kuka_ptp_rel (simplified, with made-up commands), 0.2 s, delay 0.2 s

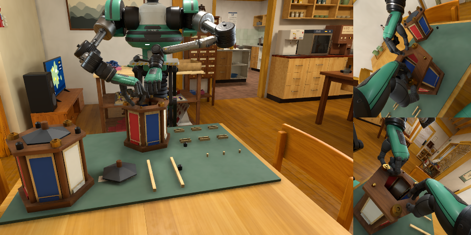R joints 50 21 -45 62 95 -81 -81, 503 -46 212, -4 24 -97, -20 95 25, 14, tips 15 33 124, 24 62 125, 6 62 125, -10 40 66, -21 39 60. L joints 73 32 -104 122 26 -78 91, 365 1 193, 1 2 -100, -98 20 0, 11, tips 18 -28 106, 19 -65 108, 7 -43 72, -10 -41 64, -21 -39 57. Torso joints 370. Base. Camera 1404 95 468, -94 2 -34, 2 100 0

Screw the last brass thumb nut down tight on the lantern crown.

R: PTP_REL {A1 -0.07, A2 -0.03, A3 -0.02, A4 -0.06, A5 -0.02, A6 0.06, A7 -0.09}
R: GRIP(26.4)
L: PTP_REL {A1 4.71, A2 2.21, A3 -3.83, A4 -2.06, A5 7.89, A6 14.67, A7 -17.53}
L: GRIP(0.0)
L: SET_thumb({thumb_x 0.3, thumb_y -3.3, thumb_z -2.3})
L: SET_index({index_x 0.6, index_y 2.0, index_z -1.4})
L: SET_middle({middle_x 0.0, middle_y 0.0, middle_z -1.0})
L: SET_ring({ring_x 0.0, ring_y 0.1, ring_z -1.3})
L: SET_little({little_x -0.3, little_y -0.1, little_z -1.6})
SET_torso({t1 0.9})
